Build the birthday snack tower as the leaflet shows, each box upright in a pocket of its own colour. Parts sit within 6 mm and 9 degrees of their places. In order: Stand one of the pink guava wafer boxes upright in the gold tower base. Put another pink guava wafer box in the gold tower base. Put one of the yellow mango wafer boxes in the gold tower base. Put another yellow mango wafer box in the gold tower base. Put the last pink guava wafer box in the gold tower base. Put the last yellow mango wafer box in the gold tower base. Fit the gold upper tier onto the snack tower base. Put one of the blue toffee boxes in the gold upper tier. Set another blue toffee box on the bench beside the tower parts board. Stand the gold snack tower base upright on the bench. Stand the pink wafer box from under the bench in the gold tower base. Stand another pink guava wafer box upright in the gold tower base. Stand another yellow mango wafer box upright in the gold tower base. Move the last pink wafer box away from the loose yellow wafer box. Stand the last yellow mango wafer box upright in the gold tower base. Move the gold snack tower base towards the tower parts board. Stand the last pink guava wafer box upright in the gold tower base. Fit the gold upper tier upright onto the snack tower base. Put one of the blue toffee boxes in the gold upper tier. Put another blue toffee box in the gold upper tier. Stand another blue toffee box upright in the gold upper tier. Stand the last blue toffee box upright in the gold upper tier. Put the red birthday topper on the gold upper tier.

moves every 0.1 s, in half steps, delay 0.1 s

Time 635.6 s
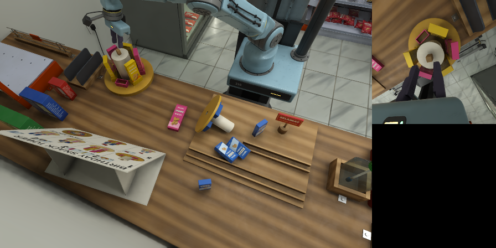C561 R417642423478595478429500571031e505590407

R499508498
R498516496e495510489
R497528495
R497534495
R499532494
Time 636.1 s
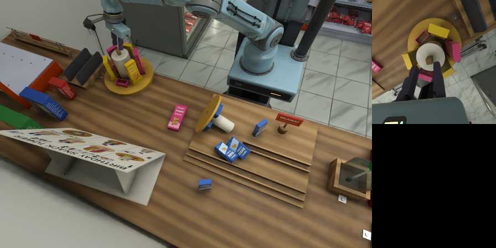C561 R417645422478595478429500571031e504591405

R499528494
R501522493
R502514495
R501506497
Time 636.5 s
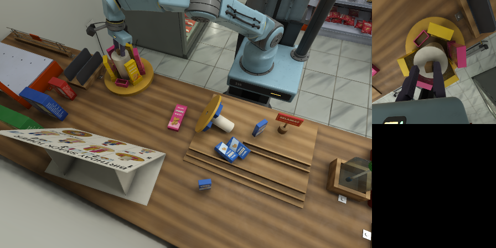C561 R417651421478595478429500571031e504593403

R501504497
hold
R501502497500498500469
hold
